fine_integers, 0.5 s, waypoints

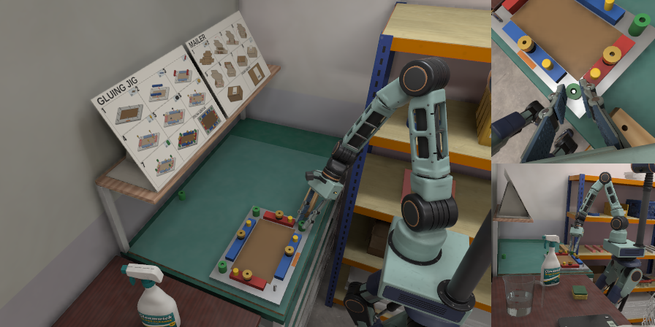R 379 -37 71, 30 44 -85, 84 -55 1, 25. Base. Camera 186 829 1010, 34 -71 -62, -91 -41 -3
37913,-3676,7061,-24563,-13330,-7115,2514,0,0,0

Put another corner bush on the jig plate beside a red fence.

37912,-3664,6750,-24605,-13223,-7075,4435,-8,22,0
